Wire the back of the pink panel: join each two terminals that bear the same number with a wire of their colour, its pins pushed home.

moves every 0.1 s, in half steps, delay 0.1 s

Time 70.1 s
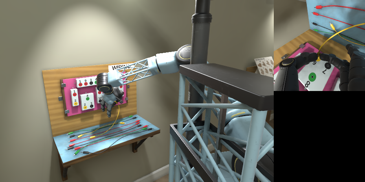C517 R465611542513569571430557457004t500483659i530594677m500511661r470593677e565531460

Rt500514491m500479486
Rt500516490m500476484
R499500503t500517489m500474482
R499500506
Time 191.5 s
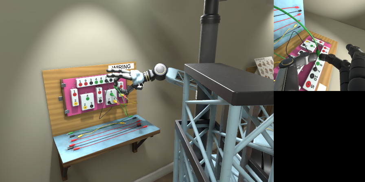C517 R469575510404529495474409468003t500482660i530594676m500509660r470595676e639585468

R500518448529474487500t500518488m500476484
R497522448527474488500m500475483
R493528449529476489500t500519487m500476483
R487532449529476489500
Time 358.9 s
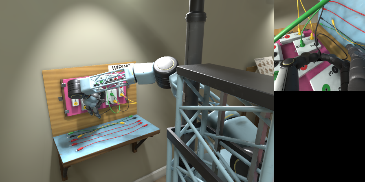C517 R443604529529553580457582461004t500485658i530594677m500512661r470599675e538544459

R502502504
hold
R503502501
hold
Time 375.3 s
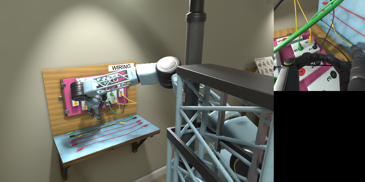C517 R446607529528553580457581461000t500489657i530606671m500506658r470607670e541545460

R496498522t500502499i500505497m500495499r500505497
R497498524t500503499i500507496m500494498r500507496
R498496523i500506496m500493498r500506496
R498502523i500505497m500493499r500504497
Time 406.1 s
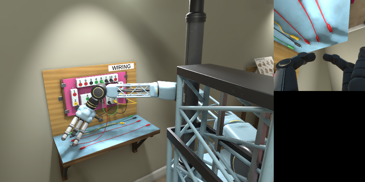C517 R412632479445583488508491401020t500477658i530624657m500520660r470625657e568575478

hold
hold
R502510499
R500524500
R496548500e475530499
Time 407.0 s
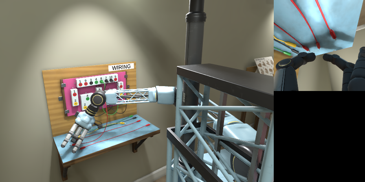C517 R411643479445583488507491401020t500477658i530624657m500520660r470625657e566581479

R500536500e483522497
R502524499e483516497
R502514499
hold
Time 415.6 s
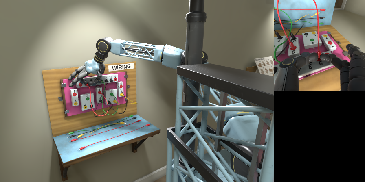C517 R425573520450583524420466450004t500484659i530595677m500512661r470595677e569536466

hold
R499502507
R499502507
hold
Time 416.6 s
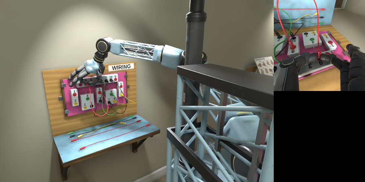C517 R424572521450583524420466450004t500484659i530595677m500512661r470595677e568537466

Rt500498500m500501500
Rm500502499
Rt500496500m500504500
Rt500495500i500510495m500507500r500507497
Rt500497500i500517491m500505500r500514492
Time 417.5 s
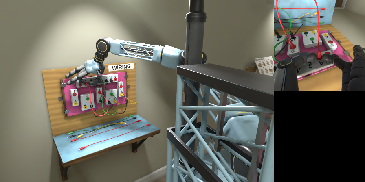C517 R424573521450583524420466450016t500479658i530613667m500518661r470619662e568537466

R504502495r500502498
R507504492i500504497
R510506488i500505496r500501499
R511508486i500504496r500501499
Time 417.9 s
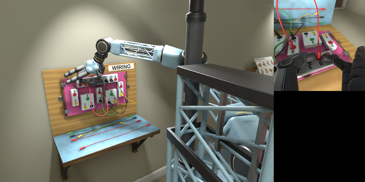C517 R425573521450583524420466450015t500479658i530621661m500518660r470624658e569536466

R510508484e496504500
R510508484i500501499
R509508486
R508506489i500505496
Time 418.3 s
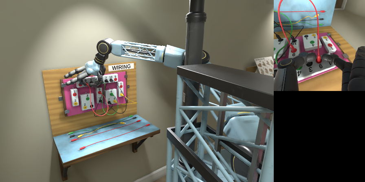C517 R426574518450583524420466450015t500479658i530621660m500518660r470624657e572536466

hold
Ri500502498
hold
hold
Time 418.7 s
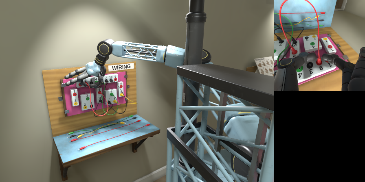C517 R427575516450583524420466450015t500479658i530625656m500518660r470624657e573536466

R501500497t500504499m500496500
R503502496t500506499m500495500
Rm500495500
Rt500504500m500495500
R501500502t500503500m500495500
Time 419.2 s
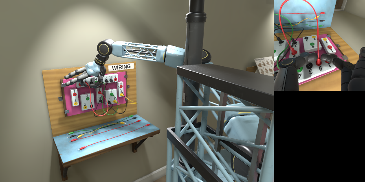C517 R427575516450583524420466450007t500483658i530625656m500514660r470624657e573536466

R497502504t500503500m500495500
R496504506t500504500m500495500
R494504510t500504500m500500499
R494504514t500503498i500498502m500495497r500499501
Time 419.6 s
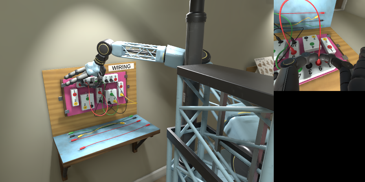C517 R426575516450583524420466450000t500486658i530625656m500509660r470624657e573536466

R493506517t500508495i500494505m500485491r500494505
R493506517t500513491i500493506m500476485r500493506
R494506514t500514491i500493506m500475484r500492506
R495506516i500492506m500476485r500492506
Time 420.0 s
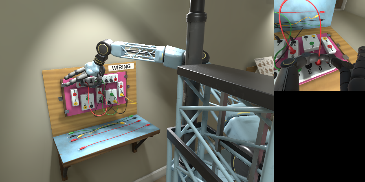C517 R425575517450583524420466450000t500487657i530620661m500509659r470620661e571537466

Ri500492506r500492506
Ri500492506r500492505
Ri500492505r500492505
Ri500492505r500492505
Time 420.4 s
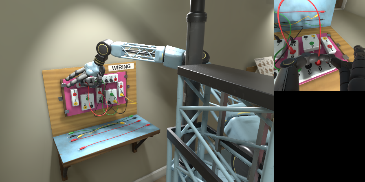C517 R425575517449583524420466450000t500487656i530612667m500508658r470611668e571536466

Rr500492505
R495502516i500494503r500492505
R490496516r500492504
R488498515i500495502
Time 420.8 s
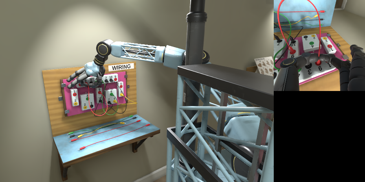C517 R425575517449583524420466450000t500487656i530604672m500508658r470601673e571536466

R484502513i500495502
R487506514
R488512515i500496502r500498500
R494514519
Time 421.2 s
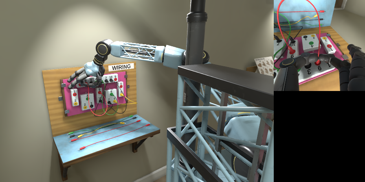C517 R425575517449583524420466451000t500486656i530597675m500507658r470596676e571536466

R499514521
R503510523
R506508524
R503502523e472516503
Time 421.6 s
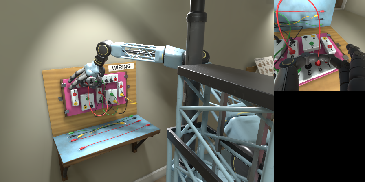C517 R425576517449583524420466450000t500486655i530595676m500507657r470594676e571536466

R499498521
R497500517
R497504511
R496504509
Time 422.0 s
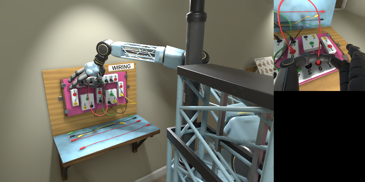C517 R425575517449583524420466450000t500486656i530595676m500507658r470594676e571537467

hold
hold
R499504512
Re473488487
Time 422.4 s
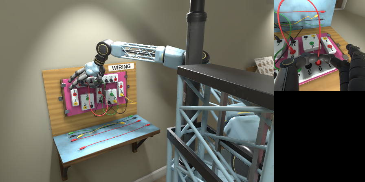C517 R425576517449583524420466450000t500486656i530595676m500507658r470594676e571537467

Re471472479
R498504510e471464474
Re469466475
Re468468474
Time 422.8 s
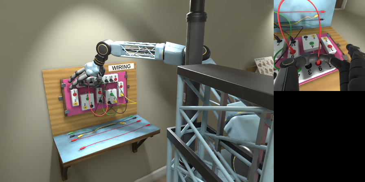C517 R425576517449583524420466450000t500486656i530595676m500507658r470594676e571531463

Re466470473
Re466472473
R498506510e464474474
R498506510t500513494i500502499m500480488r500503499e467482479
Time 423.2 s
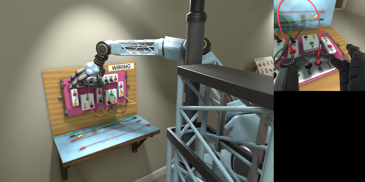C517 R425575517449583524420466450000t500486656i530595676m500507658r470594676e570523458

Rt500505498i500513493m500492495r500511495e471494488
R501504506t500495501i500520488m500507500r500522488
R505502502t500491503i500521487m500513502r500527482
R513496495t500490503i500519487m500514503r500519486
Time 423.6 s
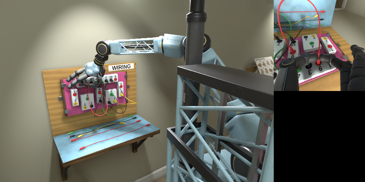C517 R425576517449583524420466450003t500484656i530609669m500511658r470610668e569519455

R526488485t500492502r500511492
R537480472t500497500i500507494m500504501
R547480460504502498500m500501500
R552486444507506496500m500499500
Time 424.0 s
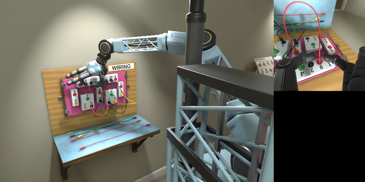C517 R430573514450583524420466450022t500476658i530624658m500522660r470625657e573516453

R555494427512508494500
R554510416514510493500e515420420
R552528413516512492500e502420411
R555548418515512490500e492428410
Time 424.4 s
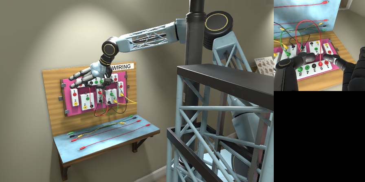C517 R441573499454582535416473453021t500476658i530625657m500521660r470625657e582500440

R560562429513510491500e487440417
R567574447510508493500e489458434
R573584467507506496500e487468444
R576590481505504497500e484478456
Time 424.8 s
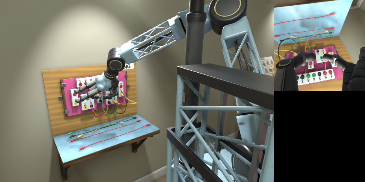C517 R453586486461580546412482457021t500476658i530625657m500521660r470625657e583487422

R577594492e485488474
R576594504501502497500
R576596513501502497500
R573596519
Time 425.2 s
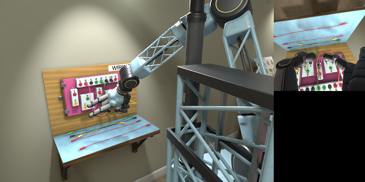C517 R468605485463579548411484458021t500477658i530625657m500521660r470625657e583483414

R570596527502502499500
R566594540e494534559
R560588550504502498500e506546578
R553584565
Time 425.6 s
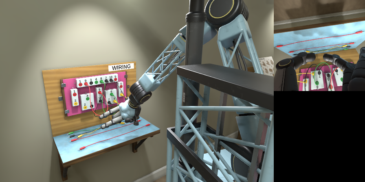C517 R482623491464579549410485458021t500477658i530625657m500521660r470625657e581486420

R541576576
R528564589502502499500
R515550600
R499534604
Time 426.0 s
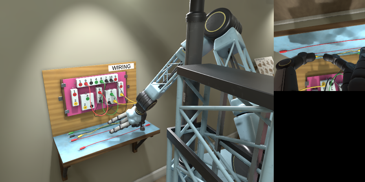C517 R489638508466579551410487459021t500477658i530625657m500521660r470625657e586497437

R487520606503500501500
R480508600504502500500
R477500586
R479494565e469524518
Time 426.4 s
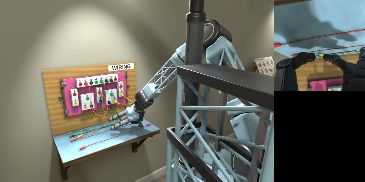C517 R486642529466579552409487460021t500476658i530625657m500521660r470625657e582507446

R486494543
R490494525
R497498511
hold
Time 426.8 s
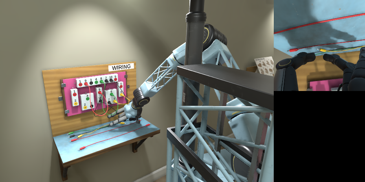C517 R483641537466578552409488460021t500476658i530625657m500521660r470625657e579510449

hold
hold
hold
R500500500
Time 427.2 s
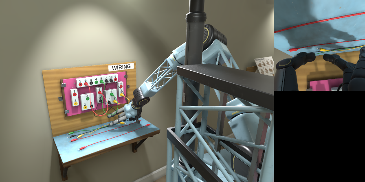C517 R484641537466578552409488460021t500476658i530625657m500521660r470625657e579510450

R500502500
R497510508
R496520518
R492530529
R491536531
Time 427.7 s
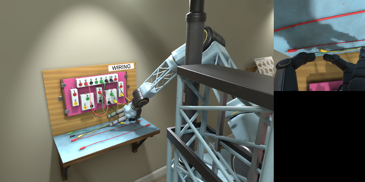C517 R483643539466578552409488460021t500476658i530625657m500521660r470625657e578512451

R495538521
R500534509
R508522494500504500500
R514512484500510500500
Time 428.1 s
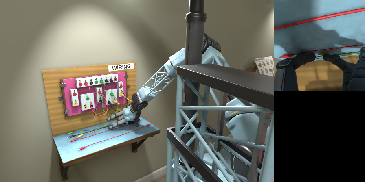C517 R481650543466578552409488460021t500477658i530625657m500521660r470625657e576519456

R519506472500522500500
R524506463500534500500
R525504460500538500500
R524500463500538500500t500499501
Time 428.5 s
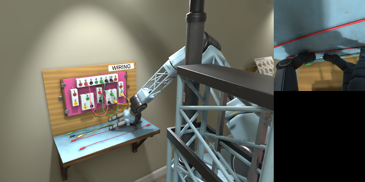C517 R485651537476578557404488476020t500477657i530625656m500521660r470625657e576517455

R517488476500530500500
R508470489500518500500t500499501
R503444496
R503426496
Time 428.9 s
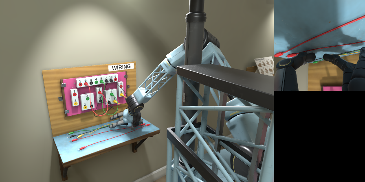C517 R488646534486578561401488493021t500477658i530625656m500521660r470625657e573514451

R504428495
R504442495
R505468497
hold
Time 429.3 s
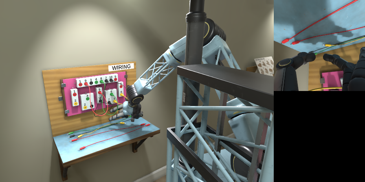C517 R488633533486578561401488493021t500477658i530625656m500521660r470625657e575505444

hold
hold
hold
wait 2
R508500494
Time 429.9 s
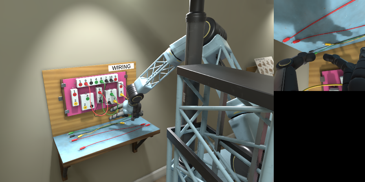C517 R488632532486578561401488493021t500477658i530625656m500521660r470625657e576505443

R518498486500502500500
R532494475
R547492465
R566490453500502500500
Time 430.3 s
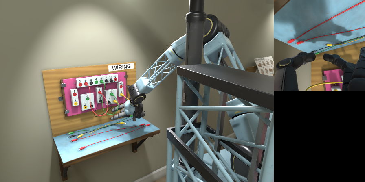C517 R492632529487578561401488494021t500477658i530625656m500521660r470625657e577502441

R580490445498506501500
R591494444498508501500
R599498452498510501500
R603506465498514501500
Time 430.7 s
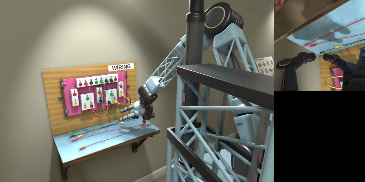C517 R509629518488578561401487497021t500477658i530625656m500521660r470625657e584493431

R602512479498520501500
R596520494498526501500
R588524504498532501500
R573528514498536501500
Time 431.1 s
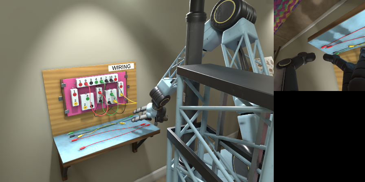C517 R528632514496578562402486512021t500477658i530625656m500521660r470625657e590489425

R557526520498538501500
R538524521498538501500
R524520521498538501500
R508516520498538501500
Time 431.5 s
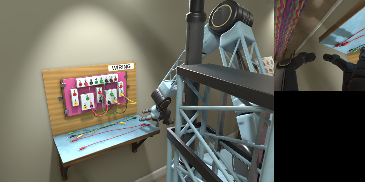C517 R539636518511579560408485537021t500477658i530625656m500521660r470625657e590491429

R496514518498540501500
R484508517498540501500
R474506515499538503500
R465504516499538503500
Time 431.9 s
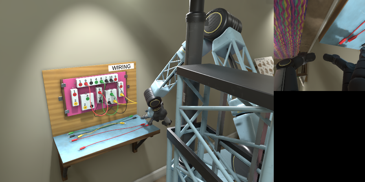C517 R538638522526580553422485561021t500477658i530625656m500521660r470625657e585497436

R458500515499538503500
R451498514498538501500
R450496512498534501500
R456496511498530501500
